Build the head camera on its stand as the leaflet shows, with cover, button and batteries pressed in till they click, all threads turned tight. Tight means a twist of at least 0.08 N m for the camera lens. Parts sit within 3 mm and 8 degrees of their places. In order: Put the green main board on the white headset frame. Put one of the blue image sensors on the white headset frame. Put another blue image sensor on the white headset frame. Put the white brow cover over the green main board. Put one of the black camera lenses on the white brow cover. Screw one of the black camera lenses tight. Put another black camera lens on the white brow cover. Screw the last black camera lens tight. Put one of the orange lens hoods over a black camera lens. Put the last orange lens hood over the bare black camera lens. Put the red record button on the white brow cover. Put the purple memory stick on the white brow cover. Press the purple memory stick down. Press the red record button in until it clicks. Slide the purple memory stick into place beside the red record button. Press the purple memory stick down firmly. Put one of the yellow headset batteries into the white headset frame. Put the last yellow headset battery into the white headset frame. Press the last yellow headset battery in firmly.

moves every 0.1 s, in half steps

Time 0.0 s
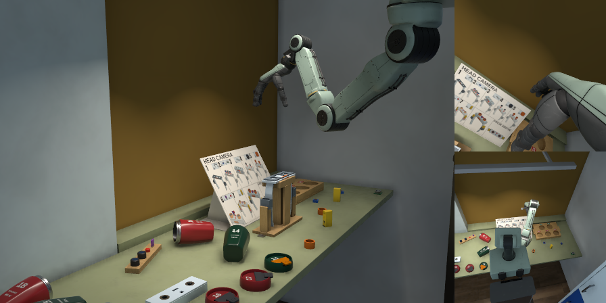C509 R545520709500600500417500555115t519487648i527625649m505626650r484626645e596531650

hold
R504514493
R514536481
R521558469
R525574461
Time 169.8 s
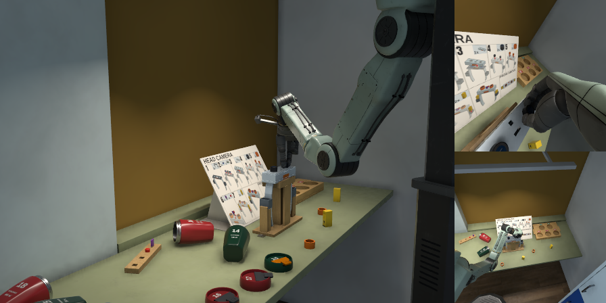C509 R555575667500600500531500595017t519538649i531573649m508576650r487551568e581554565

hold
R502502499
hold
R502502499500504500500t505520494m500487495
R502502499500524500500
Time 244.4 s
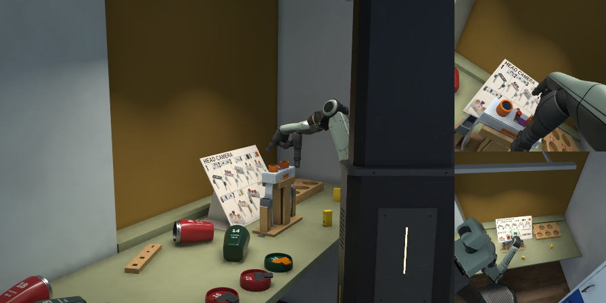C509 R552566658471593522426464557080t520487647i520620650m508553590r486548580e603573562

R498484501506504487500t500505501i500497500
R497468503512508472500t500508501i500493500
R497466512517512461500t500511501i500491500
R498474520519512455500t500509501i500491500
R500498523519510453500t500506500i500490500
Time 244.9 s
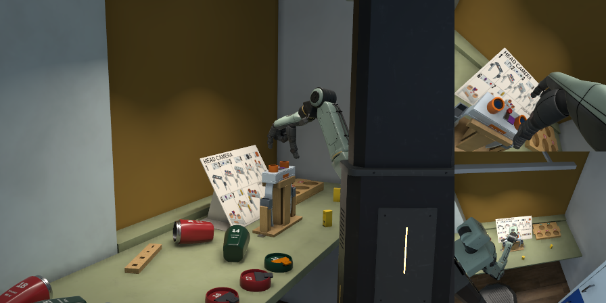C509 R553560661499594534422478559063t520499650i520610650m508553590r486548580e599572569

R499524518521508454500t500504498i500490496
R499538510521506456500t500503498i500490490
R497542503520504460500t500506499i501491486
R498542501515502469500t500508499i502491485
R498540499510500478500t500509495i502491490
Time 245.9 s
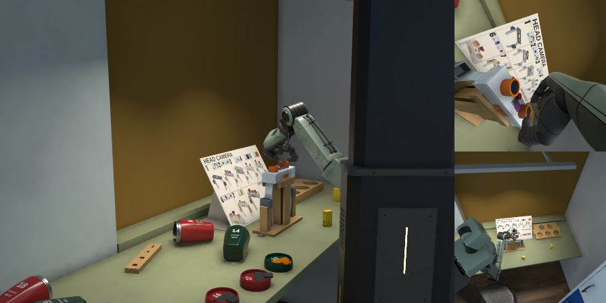C509 R554572664540577551421500561022t522526629i523581630m508553590r486548580e598573561

Rt500507499
Rt500497499i500498499
Rt501501498i501493497m500500497r500500498
Rt500498500i500501500m499500500r501500500
R500508500500496500500t500503500i499502501m500500501r500500501
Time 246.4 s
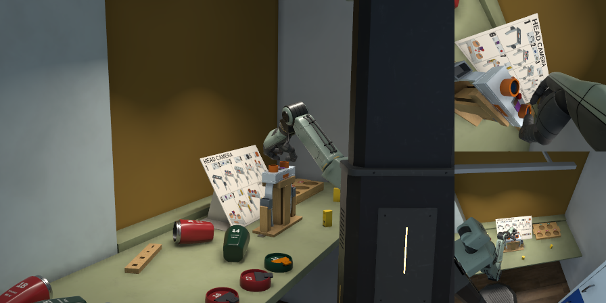C509 R554572664540577551421500561015t522530628i524576629m508553588r487548579e598573561

R498516499499494502500i500500501m500500501r500500501
R498520499499494502500t501506498i501494498m500500497r500500497
R500522500t500501500i500501500m500500501r499500500
R500522500t500500501m500500501r500500501
R500518500
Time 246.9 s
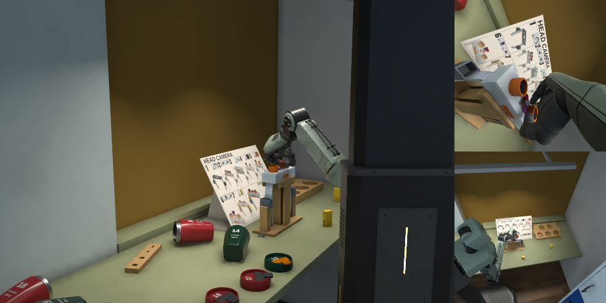C509 R553577664537577552419500558013t523533628i523578630m508552589r486548579e601573558

R500514500
R500510500
R500506500
hold
hold
Rt500503501i500498501
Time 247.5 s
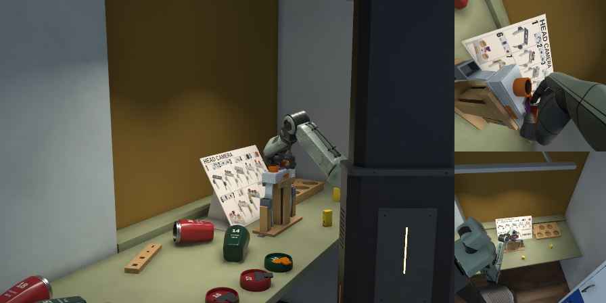C509 R553579664537577552419499558014t522533628i523579630m508552589r487548580e601573557

Rt500505501i500496501
hold
R502506501i501495500
Ri501495500
Rt501502500i501495500
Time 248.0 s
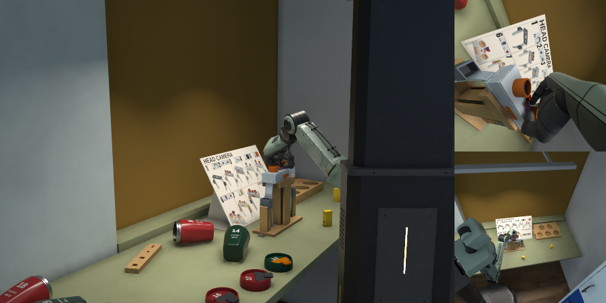C509 R553579664537577552419499558007t522538629i523576631m508552589r487548580e601573558

Ri500495500
Rt500502500i500495500
Rt500502500i501495500
Rt500503500i501495500
Rt500504499i501495500
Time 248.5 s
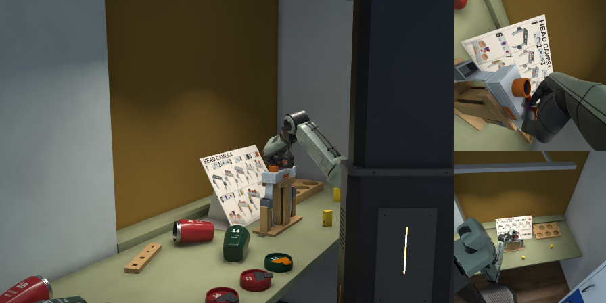C509 R553579664537577552419499558003t522540629i524572631m508552589r487548580e601573558

Rt500500499i500499499
Rt501502498i501497498m500500499r500500499
Rt501504497i501495497m500500496r500500496
R502506499t501505498i501493498
R502502499t501505498m500500496r500500496
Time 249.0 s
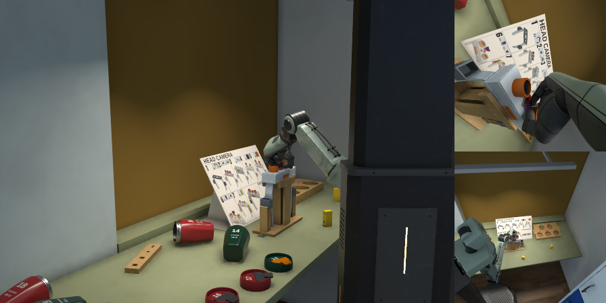C509 R553579664537577552419499558002t522541628i524572630m508552586r487548576e601573558

R502496499m500500496r500500497
R502490501m500500496r500500497
R499482502t500504498i501496497m500500496r500500497
R500476500t500502499i501497498m500500496r500501497
R501472498m500501498
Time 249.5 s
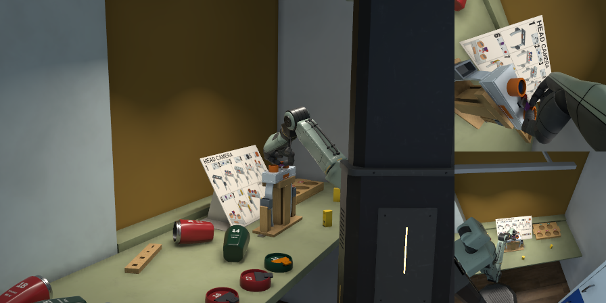C509 R553576664537577552419500558002t522540629i524571631m508553580r487549572e600573559

R500472500r500502499
R499476502t500503499m500500501r500501500
hold
R500498500t500502499i500498500r500500501
Rt500499501i500501502m500499507r500498507
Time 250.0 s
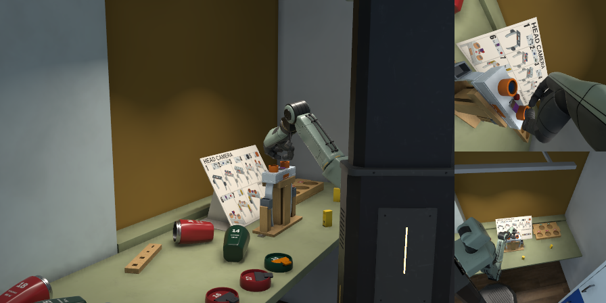C509 R553571664537577552419500558000t522543628i525568629m508553580r487550571e598573562

Rt500502501i500498501m500500510r500498509
Rt500504501i500496501m500500508
Rt500505500i500495500
R500500500498500501500t500497500i499505500
R502502501488496507500t500492500i499510500
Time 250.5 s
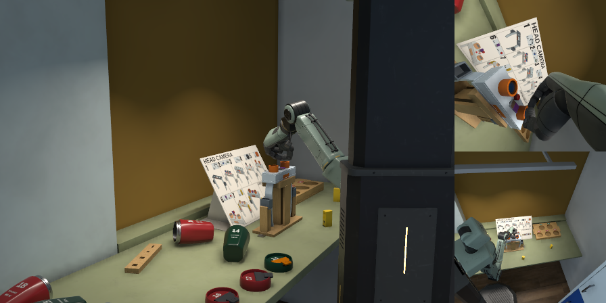C509 R553571664537578551419500558000t523546629i525566631m508552589r487548580e598573562

R504504501480494513500t500489500i499513500
R503504503475494516500t500491500i499509500
R501506502475492516500
R501506502475492514500
R502506501475494514500
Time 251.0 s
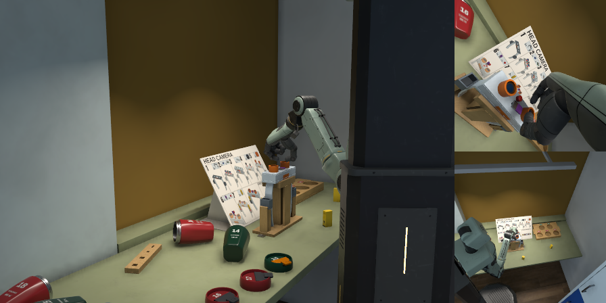C509 R553573664524590537415501553013t523534629i523579631m508552589r487548580e596572570

R502504501477494516500
R502504501480494513500
R502502501488496507500
hold
hold
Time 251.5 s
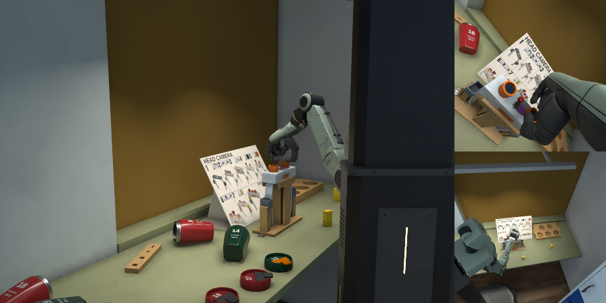C509 R553574663513597522413500549013t523534629i523579631m508552589r487548580e596571576

R501502498512500495500
R501506498520500489500
R501510498515500492500
R500514500
R500518500
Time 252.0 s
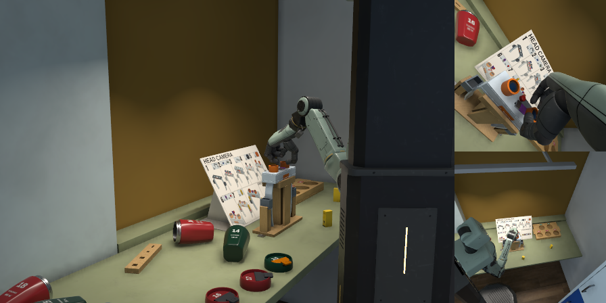C509 R553576664518593532413500549013t523534629i523579631m508552589r487548580e597572571

R500520500
R500518500
R500514500
R500510500
R500508500
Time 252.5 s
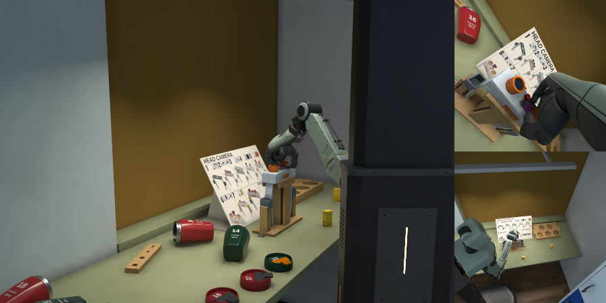C509 R553580664517593532413500549013t523534629i523579630m508552589r487548580e598572568

hold
R501508498i500501501
hold
Ri500502501
Rt500501500i500500501
Rt500505500i501496501
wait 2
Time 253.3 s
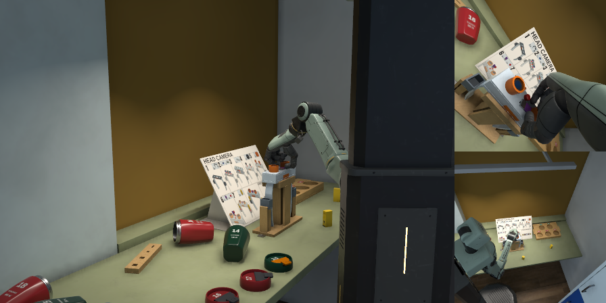C509 R553580664517593532413499549008t522537629i524577630m508552589r487548580e598572568

Ri500496500
Ri500496500
Rt499501500i500496501
Rt500502500i501496501
Ri500496501
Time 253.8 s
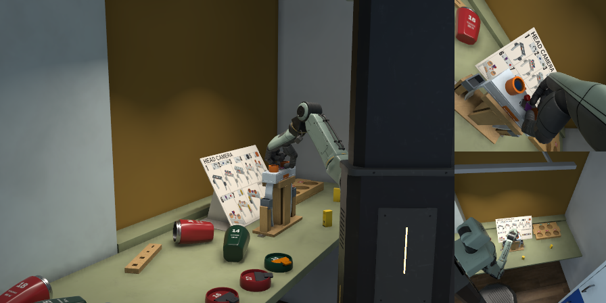C509 R553580664517593532413499549004t522540629i524574630m508552589r487548580e598572568

Rt500503500i500496500
Rt500503500i500496500
Rt500499500i500499500
Rt501501499i501497499m500500498r500500498
Rt501504498i501495498m500499496r500500496
Rt500502499i500497499
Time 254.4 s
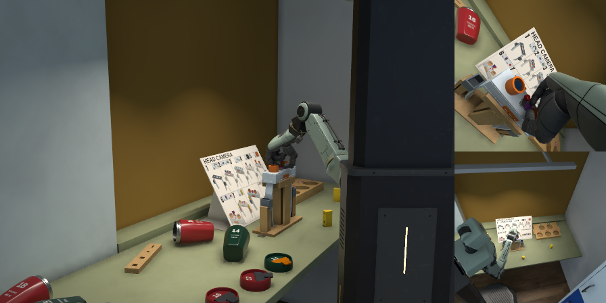C509 R553580664517593532413499549002t522541628i524573630m508552587r487548577e598572568

Rt500503499i500496499m500500496r500500496
Ri501495499m500500496r500500497
Rt501504498m500500496r500500497
Ri501494498m500500496r500501497
hold
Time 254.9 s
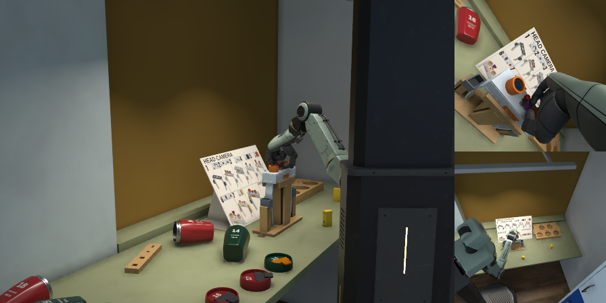C509 R553580664517593532413499549002t523541628i524573630m508552580r487549572e598572568

R505504497t500504498m500500497r500501497
R507500498
R507498496m500501498r500501497
R505496495i501496499m500501498
R504492495t500502499i500498499m500502499r499502499
